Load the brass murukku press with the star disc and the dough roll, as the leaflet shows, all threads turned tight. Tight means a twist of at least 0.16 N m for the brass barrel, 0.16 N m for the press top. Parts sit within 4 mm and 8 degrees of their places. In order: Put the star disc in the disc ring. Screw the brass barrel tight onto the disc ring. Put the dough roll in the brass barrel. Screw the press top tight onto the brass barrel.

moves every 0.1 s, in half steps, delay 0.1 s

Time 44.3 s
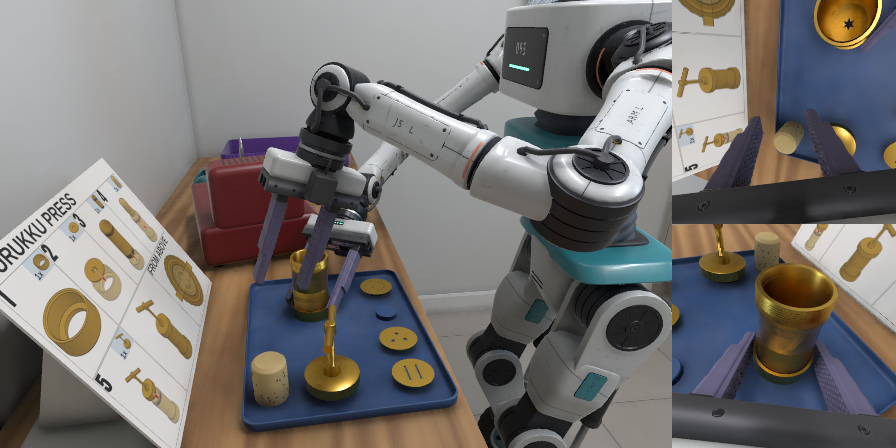C522 R485611425464553423410500543069e544562542 L477582395464593489583537542054e560541361

L498502482512466511500e514502490
L495500482512466511500e514500490
L495502482512466511500
L495504482512466511500
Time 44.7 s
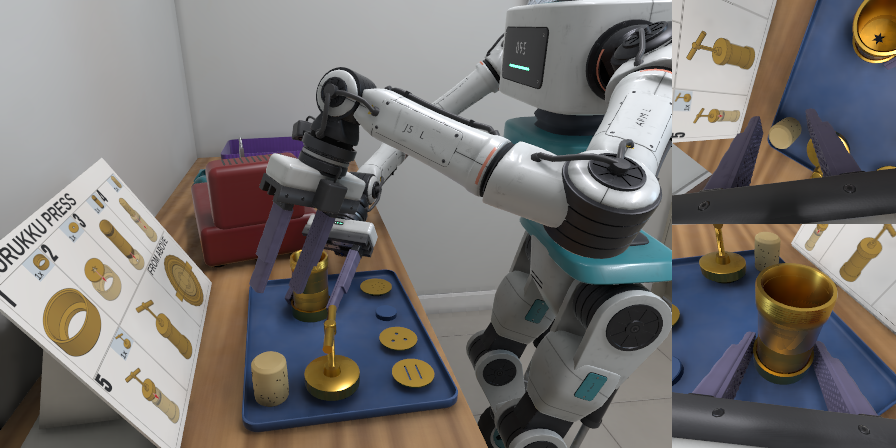C522 R485611425464553423410500543069e545562542 L476582391461591488568538563054e563542359

L495502482512466511500e511524502
L496502485514468512500e509560526
L496504485515468510500e508588549
L496506481513466509500e504588561
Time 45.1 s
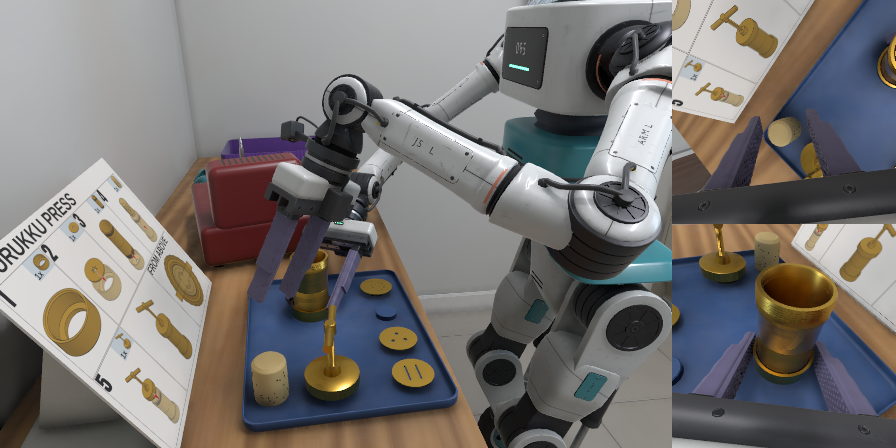C522 R485611425464553423410500543069e544562542 L475583388456589487547534581054e565554364

L496506481512466511500e502578564
L495504482514466512500e502568569
L495504482514468512500e500558570
L495506482514468512500e498550571
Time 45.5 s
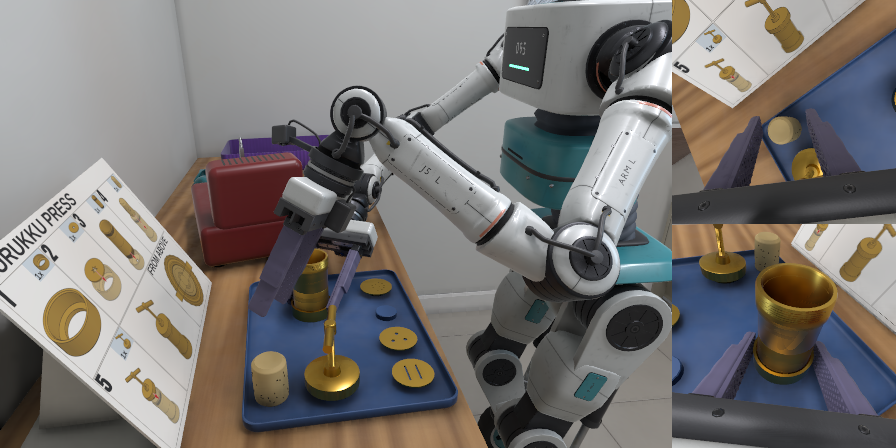C522 R485611425464553423410500543069e544562542 L474584384453587486522527594054e566569379

L495506482514468512500e497544573
L495508482515468510500e495536574
L495508482517468511500e495528574
L495510482515468513500e494524576
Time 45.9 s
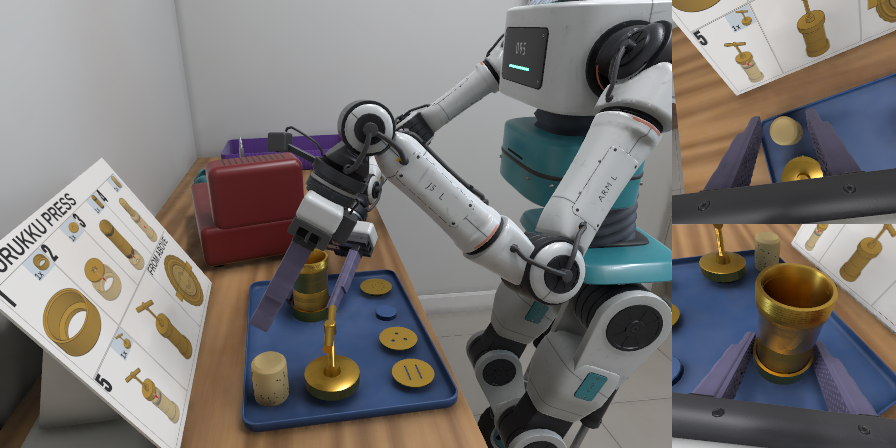C522 R485611425464553423410500543069e544562542 L474586380449585485496515599054e565577395

L495512482515468513500e493518578
L496518485515470510500e493512575
L496528488512476508500e499510562
L497536491508482506500e507510546
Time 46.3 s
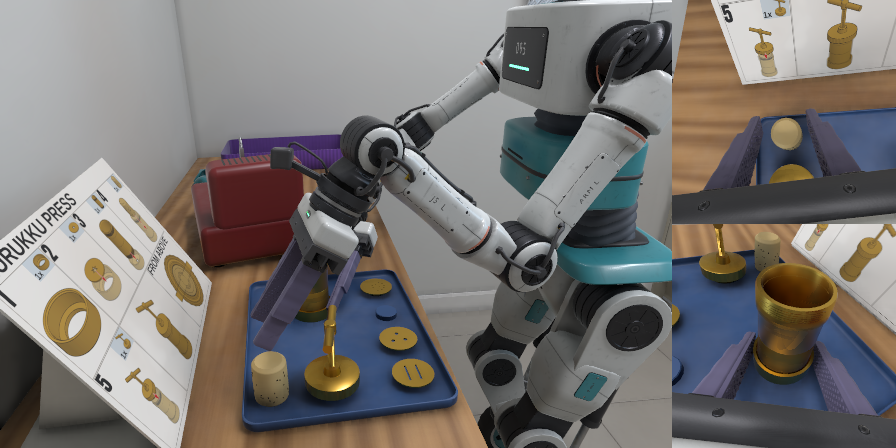C522 R485611425464553423410500543069e544562542 L473590376446583484474502597054e564580411

L499526494504490505500e508506524
hold
hold
hold
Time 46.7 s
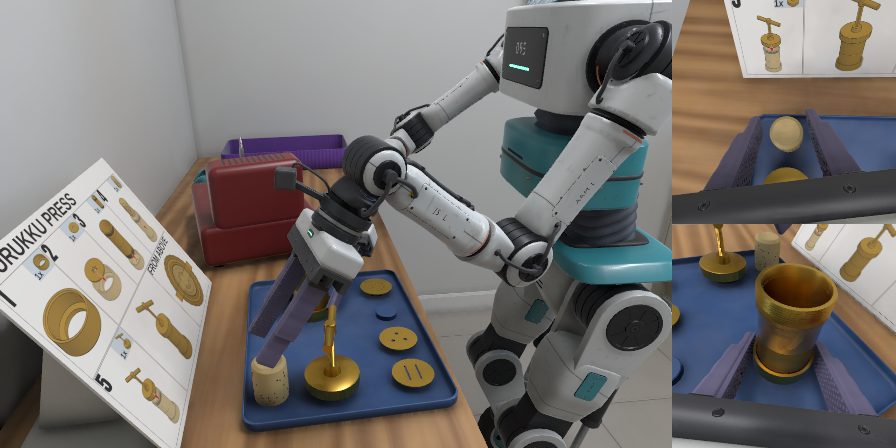C522 R485611425464553423410500543069e544562542 L473593375445582483470500595054e565581414

L500516500e502502516
L498534499e504504529
L500536500e504502529
L501526498e503502521
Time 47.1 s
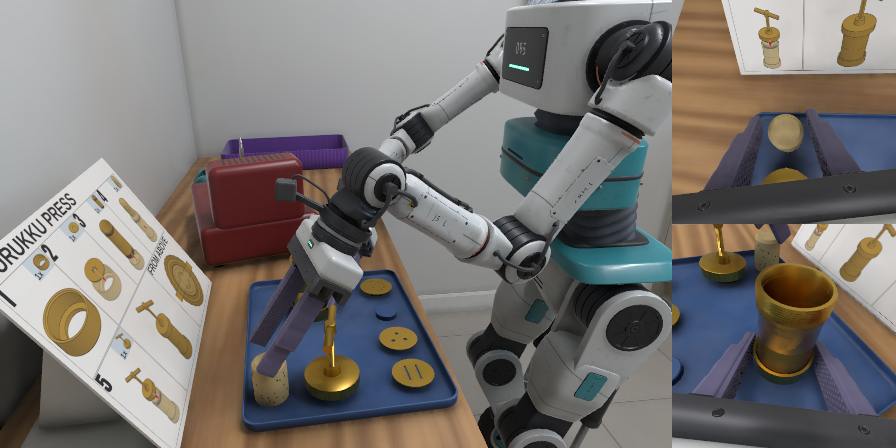C522 R485611425464553423410500543069e544562542 L472599375445582483470500595054e566582419

L500514500
hold
L500500500
L500500500501500498497
L500500500501500498496
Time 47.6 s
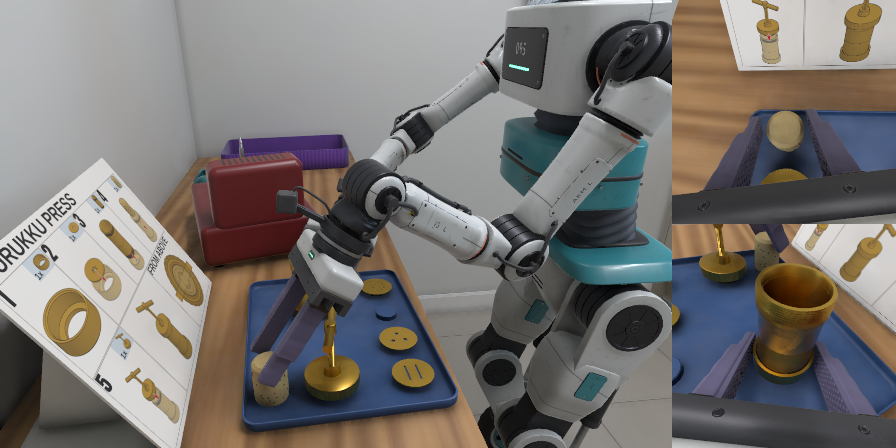C522 R485611425464553423410500543069e544562542 L473601375445582483470500595054e566582420

hold
L500500500500500500497
hold
L500500500500500500497
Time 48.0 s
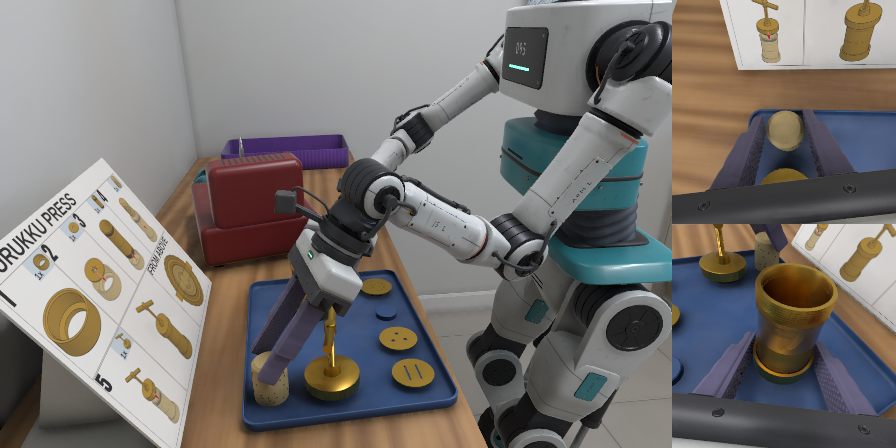C522 R485611425464553423410500543069e544562542 L472601375446582483470500595047e566582420

hold
L500500500500500500497
hold
hold
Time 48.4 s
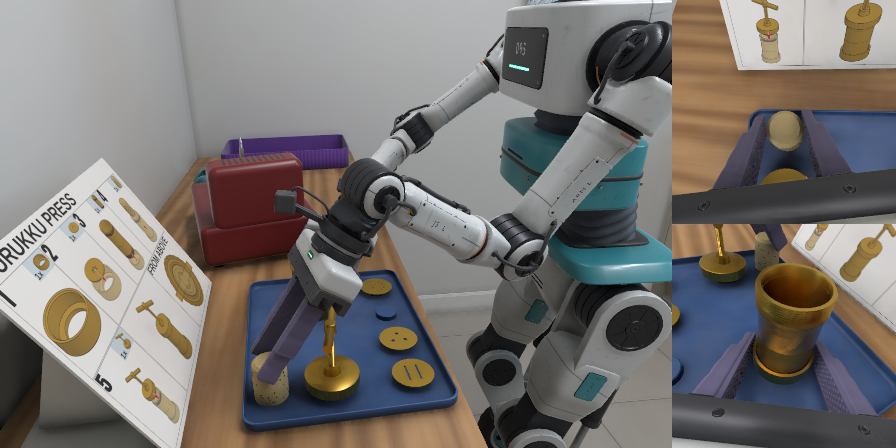C522 R485611425464553423410500543069e544562542 L472601375446582483470500595042e566582420

hold
L500500500500500500497
L500500500500500500496
hold
hold
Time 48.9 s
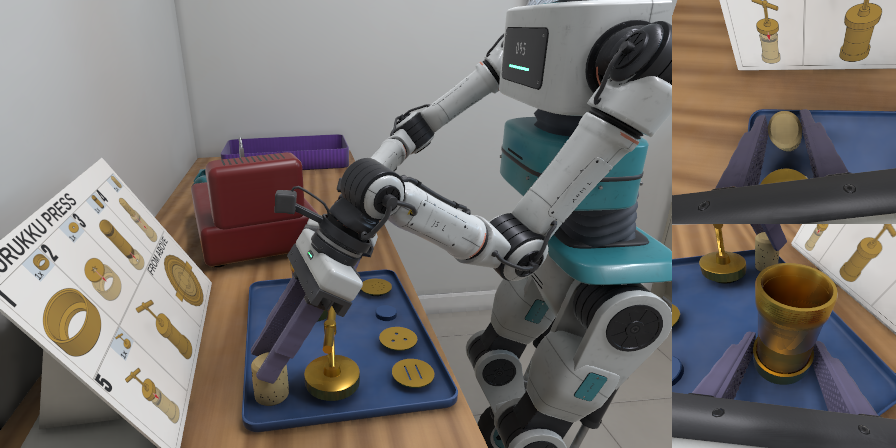C522 R485611425464553423410500543069e544562542 L472601375446582483470500595039e566582420

hold
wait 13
Le504502493
Le512506479
Le514508473
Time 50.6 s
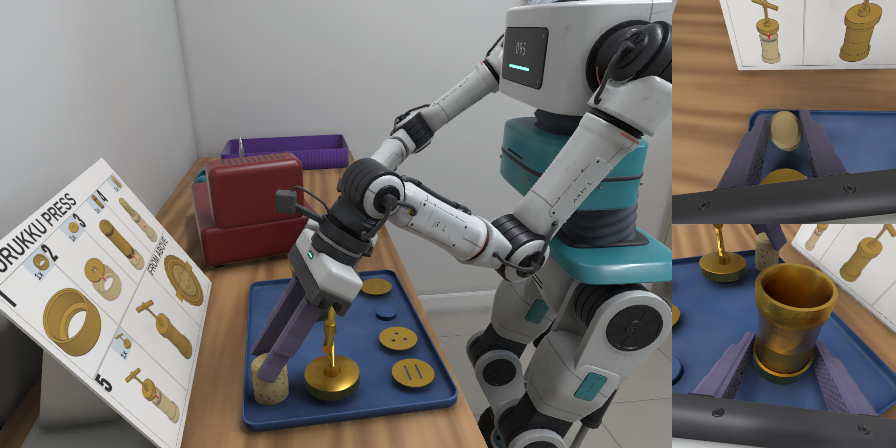C522 R485611425464553423410500543069e544562542 L472601375445582483470500595038e567582418

L499492502
L497476505e484490509
L487454515498504499500e468478519
L476436535499512497500
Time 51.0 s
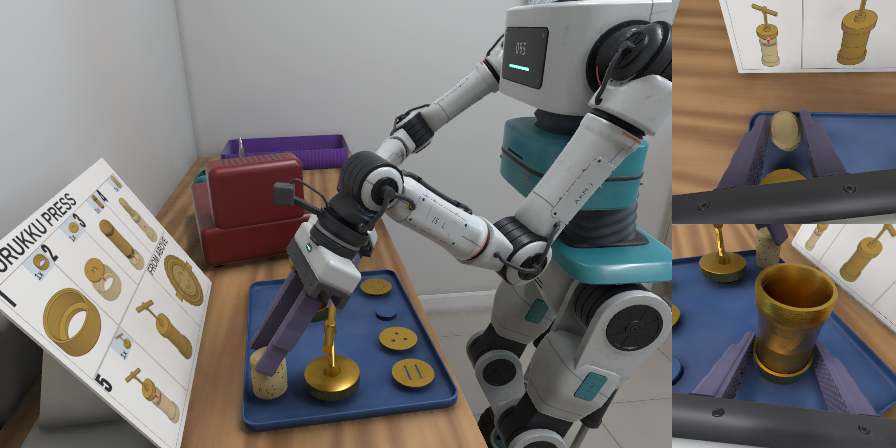C522 R485611425464553423410500543069e544562542 L471596377446582483471500596038e564580418

L467428555499520497500
L469428571501526496500
L475432582501532496500
L486440588501534498500
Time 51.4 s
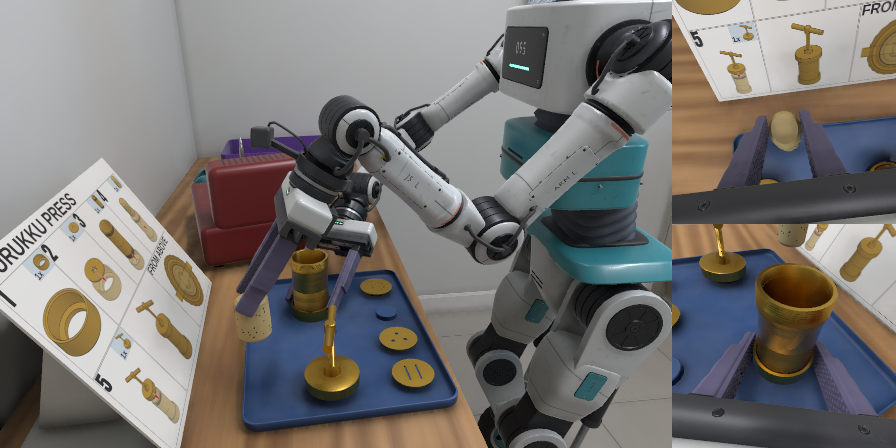C522 R485611425464553423410500543069e544562542 L465580392446584494490501600038e553572420

L499452591501536498500e479482513
L511464590501538498500e489490512
L525474587502538501500e500500517
L538480586502538504500e511508522
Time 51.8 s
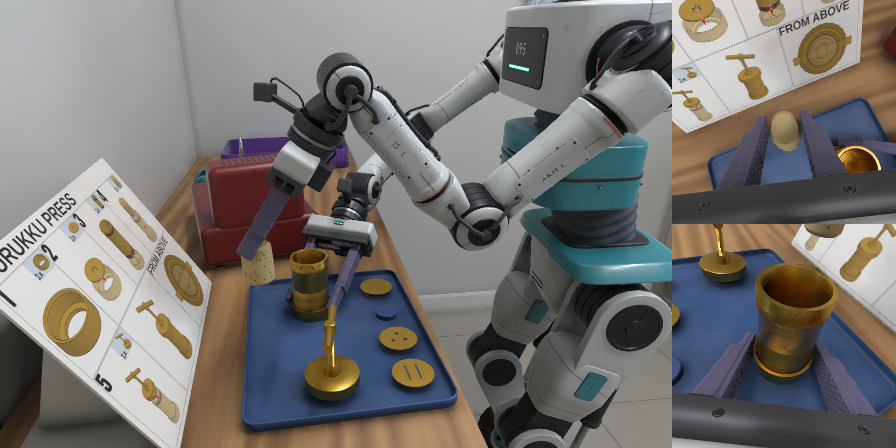C522 R485611425464553423410500543069e544562542 L468572411447584509518501598038e551570424

L536482568501532506500e518518481
L530490542502520504500e524522398
L529504525503512499500e522518396
L528508519502512497500e516510455
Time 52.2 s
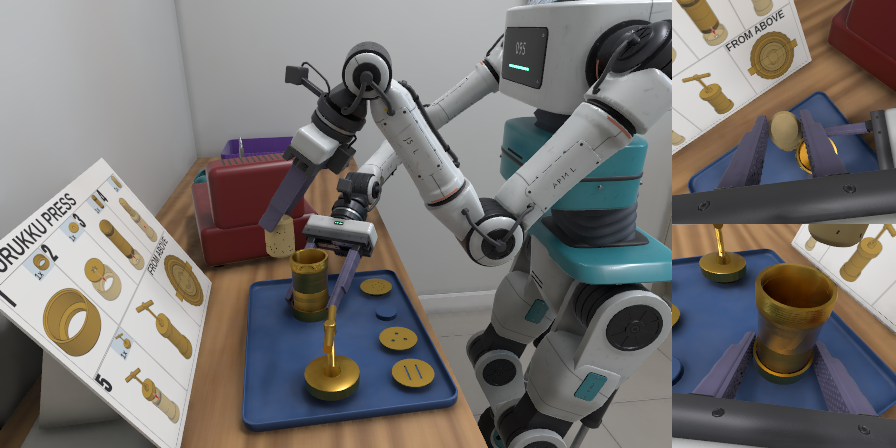C522 R485611425464553423410500543069e544562542 L475570422447583519535501594038e556574411

L524502521503510499500e512508493
L523498520502510501500e512508493
L524502519502510501500e513510487
L526508515501508503500e520514489
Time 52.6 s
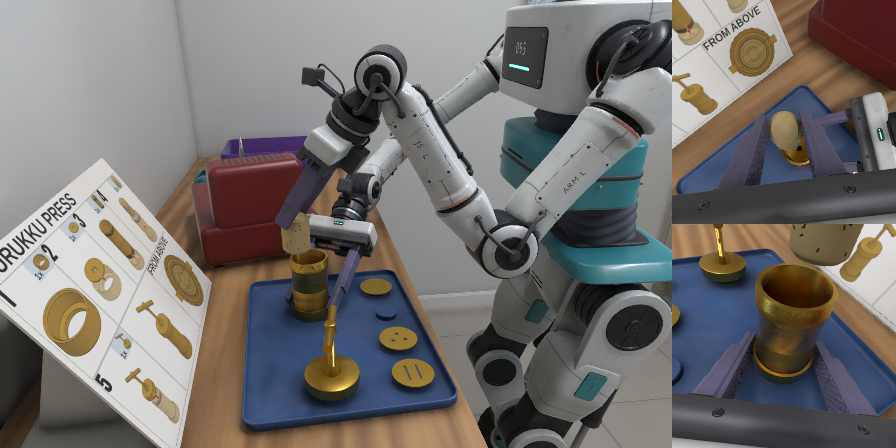C522 R485611425464553423410500543069e544562542 L480570427449582524542500591038e558576409

L524510511501506503500
L513504506500504500500
hold
hold
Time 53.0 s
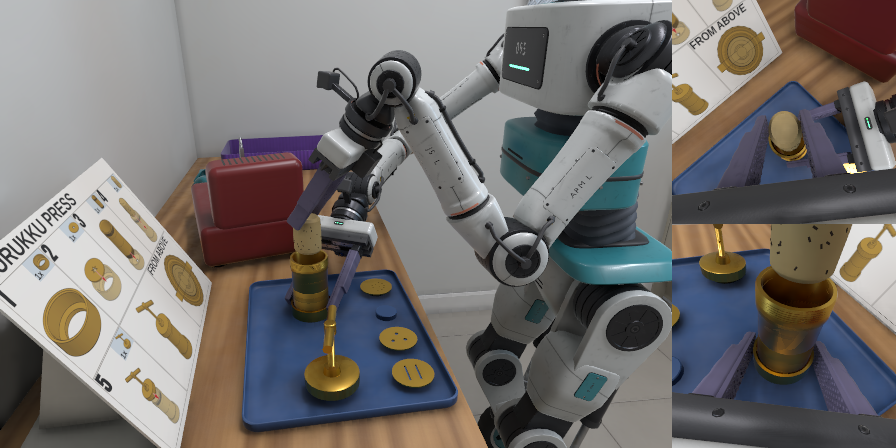C522 R485611425464553423410500543069e544562542 L483571428449582525545501589038e561578408

hold
L501522498
L501544498
L501552498503500499500
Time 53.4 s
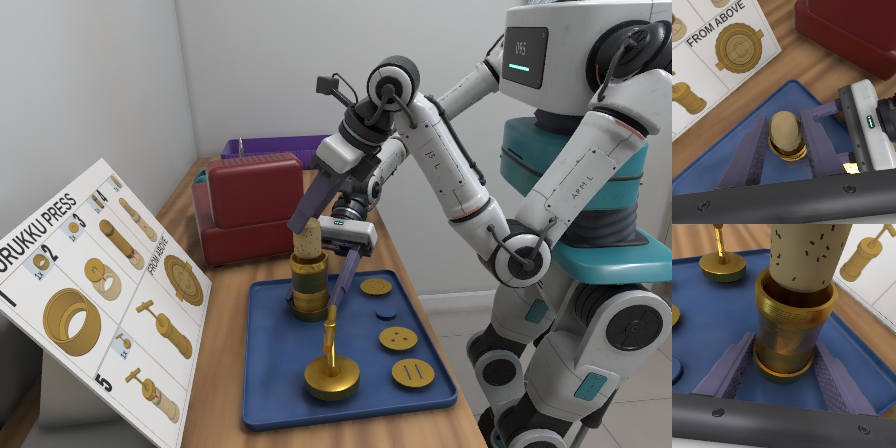C522 R485611425464553423410500543069e544562542 L483576428449582525545500589038e564580408

L500546500
L500536500500500500500
L500526500
hold
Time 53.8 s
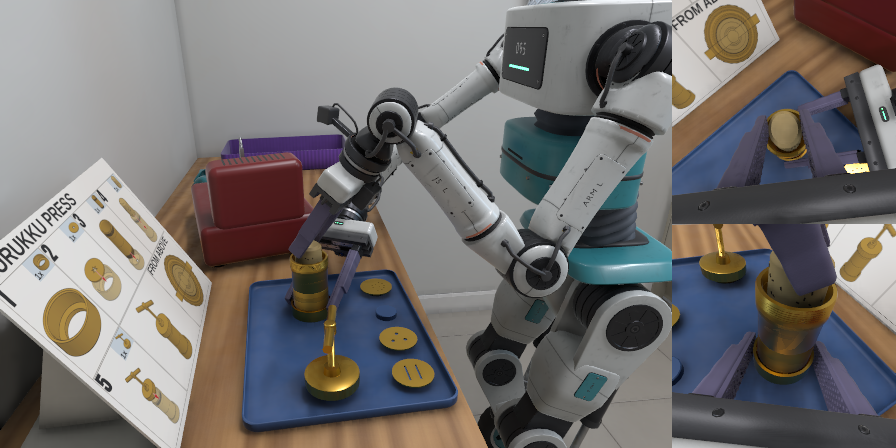C522 R485611425464553423410500543069e544562542 L483584428449582526545500589038e570583409

L501504498500500500518
hold
hold
hold
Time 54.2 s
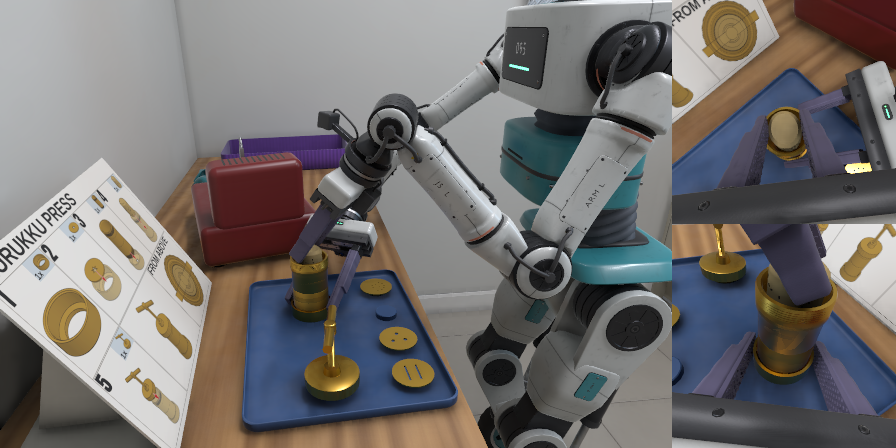C522 R485611425464553423410500543069e544562542 L483585428449582526545500589056e570584408

hold
hold
hold
hold
L503488485495504497500
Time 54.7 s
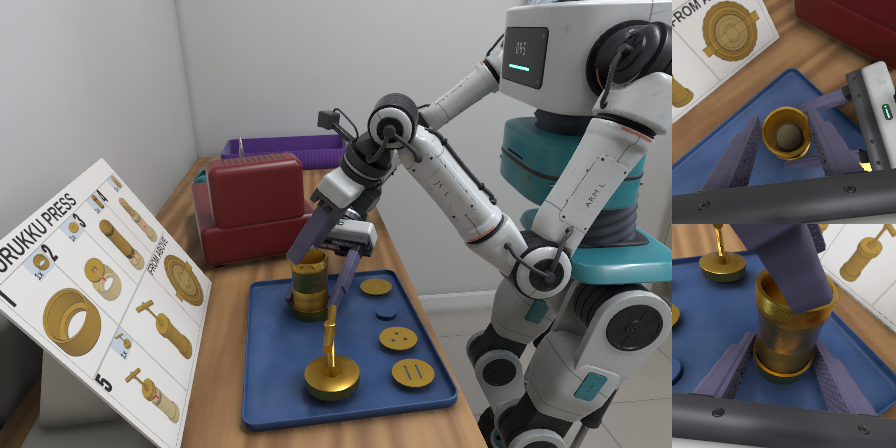C522 R485611425464553423410500543069e544562542 L483585428449582526545500589056e570584408

L508480467490508490532e471478468
L513486446484514484500e468470451
L517496429481518482500e474460417
L518502423479520481500e485448386
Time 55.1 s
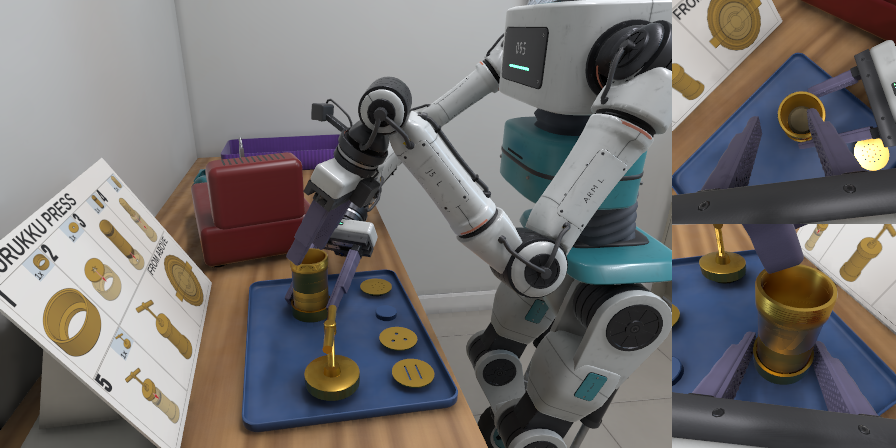C522 R485611425464553423410500543069e544562542 L486582415462590520555506583071e564577397

L520508421479520478500e493440386
L520512421481520478500e499438405
L520514421484520477500e501442423
L521520423484520477500e503448439
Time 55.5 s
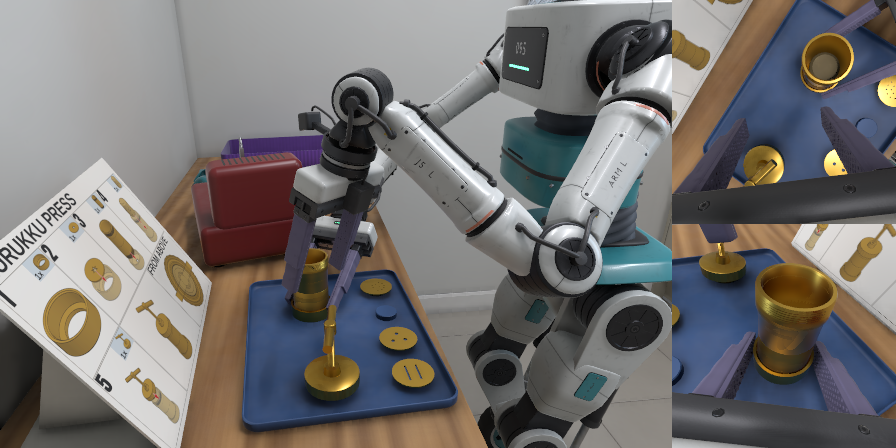C522 R485611425464553423410500543069e544562542 L491585397480597511569506572088e563564375

L521526423484520477500e503454449
L518538423484522477500e507452451
L517550429486520478500e510450453
L512560450491512484500e515464464
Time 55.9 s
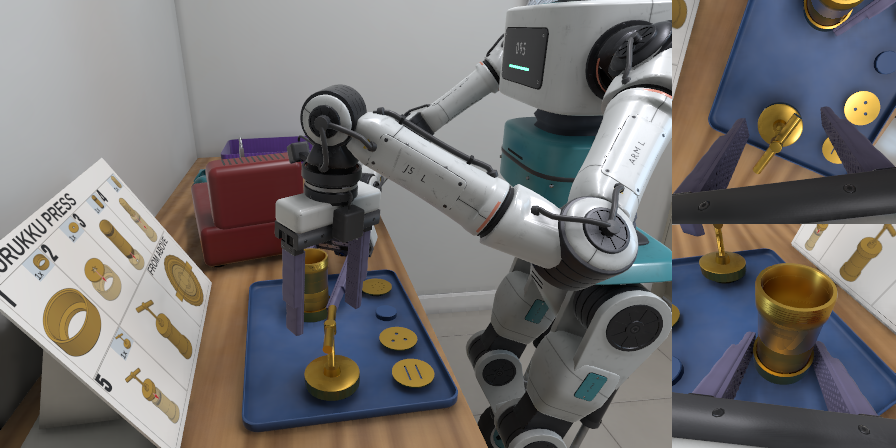C522 R485611425464553423410500543069e544562542 L494593383497600502579502562088e564553365

L508560474496506492500e513486480
L502538489
hold
L499500502
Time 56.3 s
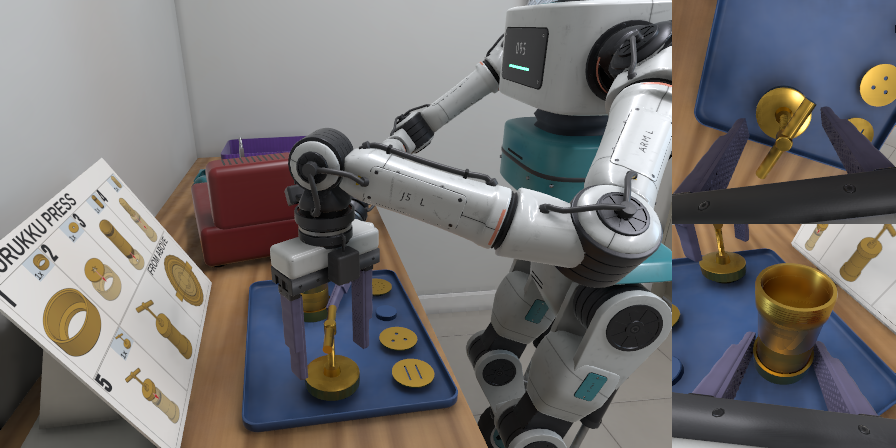C522 R485611425464553423410500543069e544562542 L495601379500600500580500559088e566552362

hold
hold
L500500500
L500512500
L500532500500502500500
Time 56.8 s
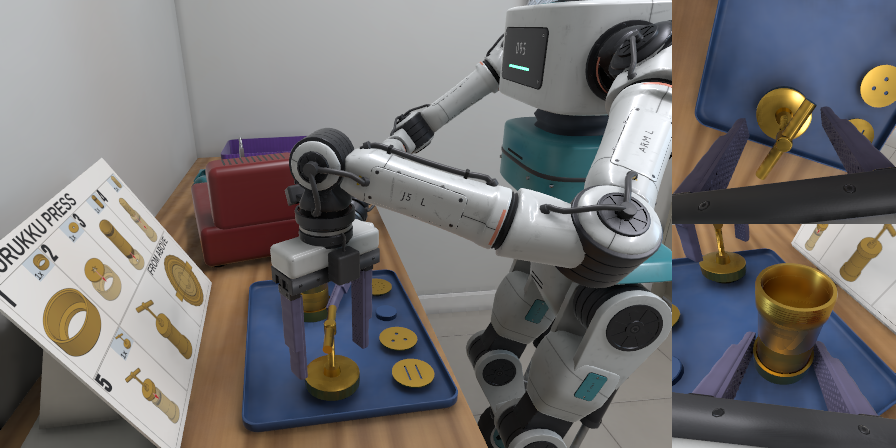C522 R485611425464553423410500543069e544562542 L495602380500600500580500560088e566552362

L500542500
L500536500
L500524500
hold
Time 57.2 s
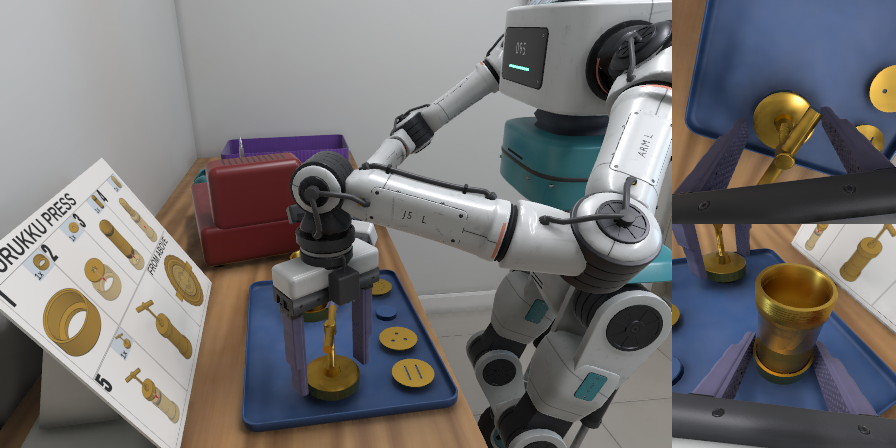C522 R485611425464553423410500543069e544562542 L495609379500600500581500559088e567554363

L500502500
L500500500500500500481
hold
hold
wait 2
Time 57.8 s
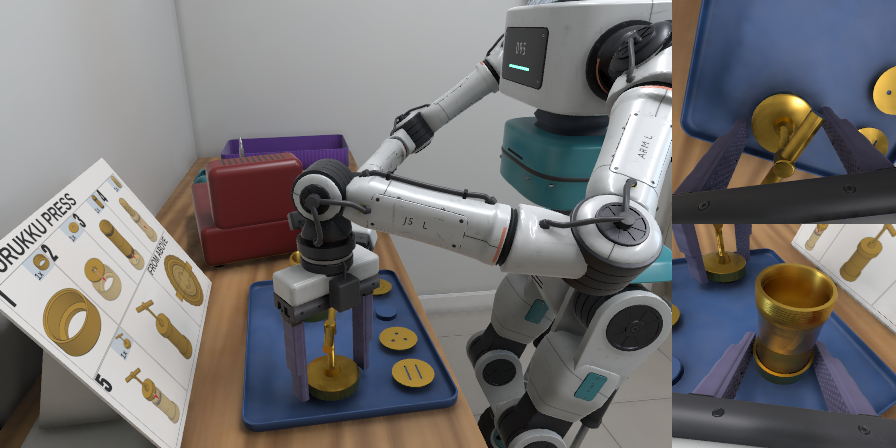C522 R485611425464553423410500543069e544562542 L495610379500600500581500559080e567555363

hold
hold
L500500500500500500494
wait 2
L499468502
L498436506
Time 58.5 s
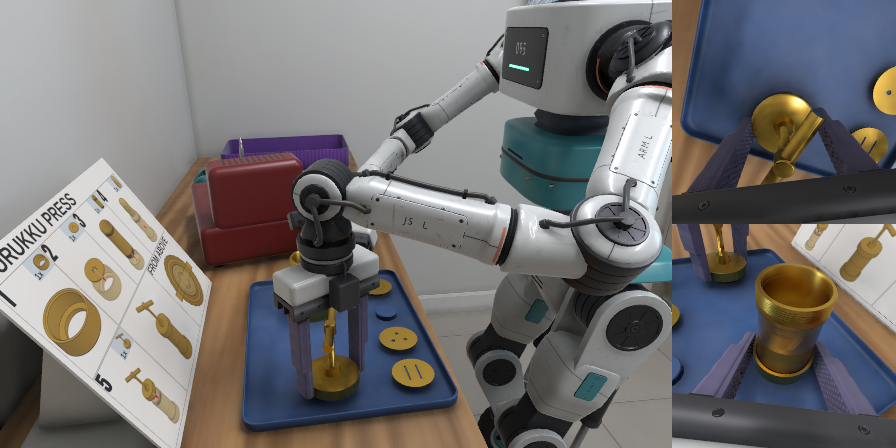C522 R485611425464553423410500543069e544562542 L495608380500600500581500559074e567554363

L495416518
L492412533500502500500e472458495
L488416553500504500500e465444495
L488428564500506500500e462444503
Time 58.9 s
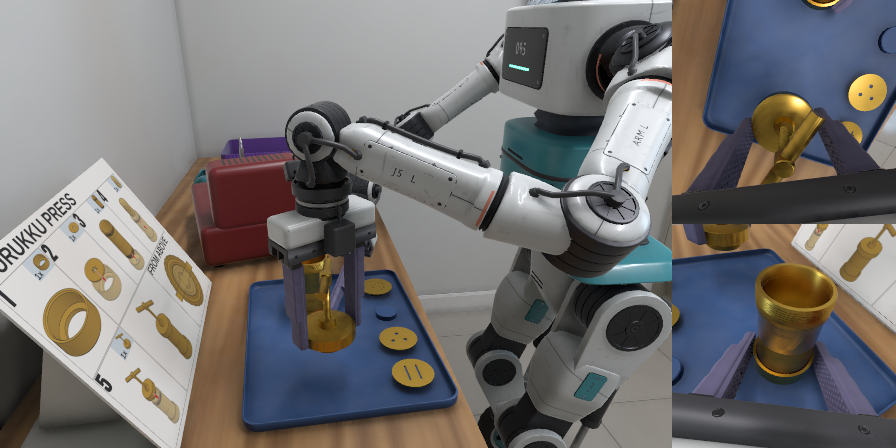C522 R485611425464553423410500543069e544562542 L493590387500600500582500558074e561546363

L484444576500506500500e458448512
L482456584502506501500e455450520
L481466591503508499500e454456529
L481474591501508498500e453472541
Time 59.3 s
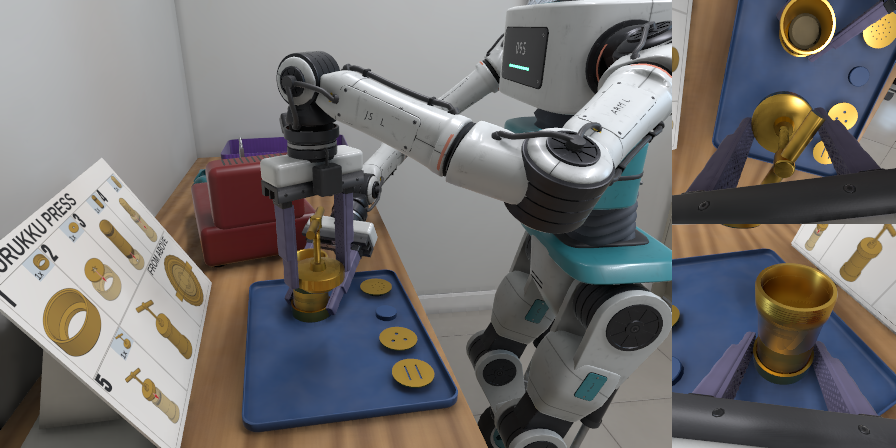C522 R485611425464553423410500543069e544562542 L490580405500600500585500553074e551535367

L480484593500508500500e455492552
L481494591502506501500e457498556
L485508575502506501500
L490518551
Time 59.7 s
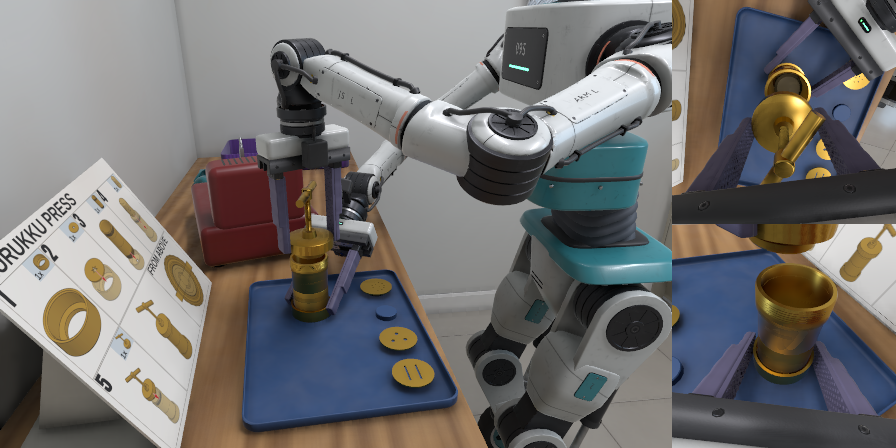C522 R485611425464553423410500543069e544562542 L486579424500600500587500549074e542534379

L495514525
hold
L500498500
hold
L500500500
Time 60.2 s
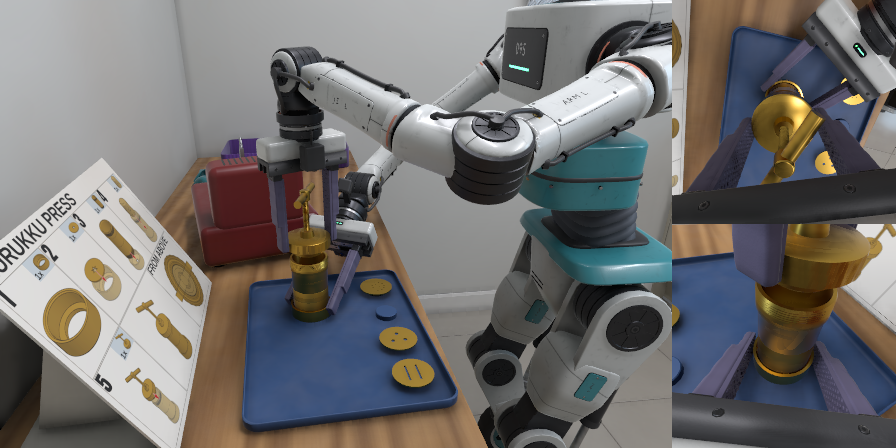C522 R485611425464553423410500543069e544562542 L486581427500600501587500548074e541535381

L500516500498500499500
L501532498
L500534500
L500526500
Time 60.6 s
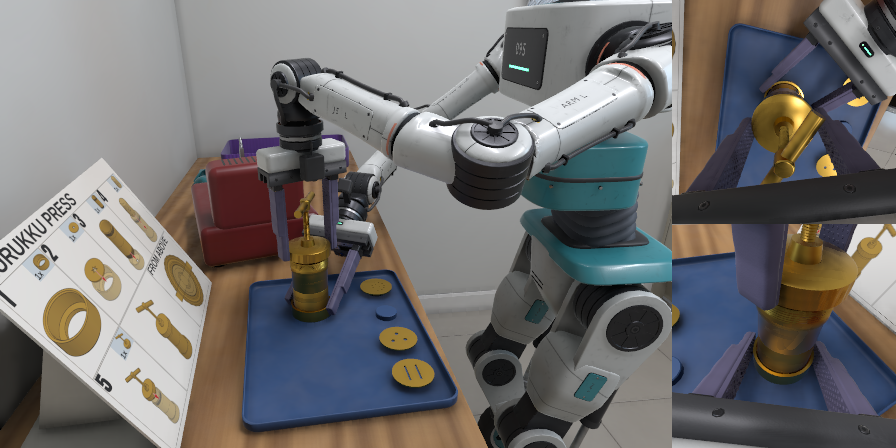C522 R485611425464553423410500543069e544562542 L486587427501600500587500548074e542537381

L500512500499500502500
L500504500499508502500
L500504500500546500500
L500504500500586500500
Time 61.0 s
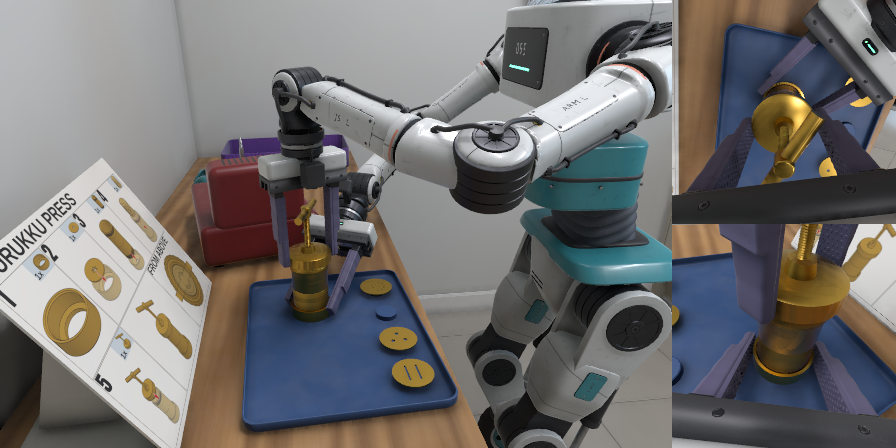C522 R485611425464553423410500543069e544562542 L486588427500600500594500535074e542538381

L500504500500604500500e500486493
L500504500500608500500
L500504500500610500500
L500504500500608500500
